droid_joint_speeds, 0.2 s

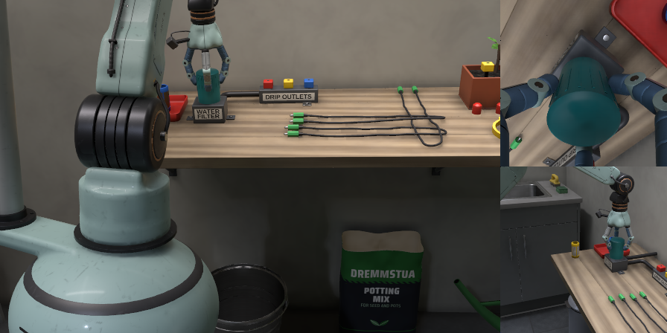R joints -17 28 81 -3 61 -10, 521 166 103, 1 1 -100, 87 48 1, 53, tips 0 -35 147, 30 17 147, -30 18 147. Torso joints 192. Camera -715 -557 582, 80 40 -45, 43 -90 -4

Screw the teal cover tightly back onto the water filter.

[-0.01, 0.00, 0.02, -0.02, -0.02, 1.52, 0.75, 0.000, 0.090, -0.041, -0.107, -0.062, -0.069, 0.106, -0.062, -0.069, 0.000]
